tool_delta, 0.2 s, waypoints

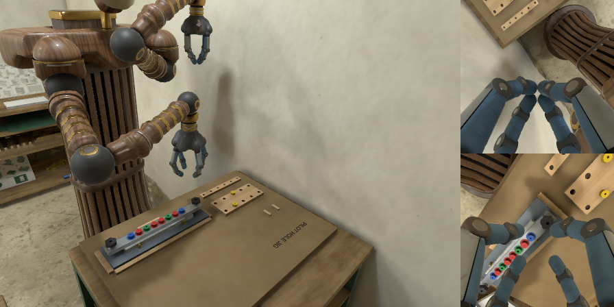R -138 624 1040, 0 100 0, 63 0 -77, 60, tips 0 -40 179, 39 -1 179, 1 40 179, -40 0 179. L -136 245 1351, 0 100 0, -57 0 -82, 10, tips 0 14 179, 14 0 178, 0 -15 179, -14 0 178. Base. Camera 867, 2 46 89, 100 -4 0

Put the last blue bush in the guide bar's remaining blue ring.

done
